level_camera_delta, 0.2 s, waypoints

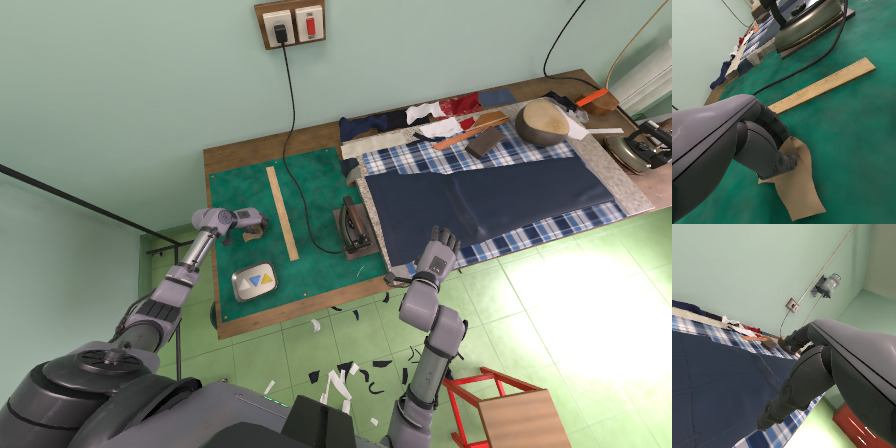R 271 638 176, 28 84 47, 46 -55 70, 96, tips 15 -12 123, 26 105 124, 5 106 125, -16 106 122, -40 102 103. L -313 863 312, 2 100 -3, -84 0 -54, 19, tips 15 -30 124, 22 -64 125, 5 -64 125, -12 -64 121, -32 -63 109. Base. Camera 883, 0 93 36, 100 0 0

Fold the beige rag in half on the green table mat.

L500500500500500500493t500496500i500504500m500504500r500504500l501504500 B500500500
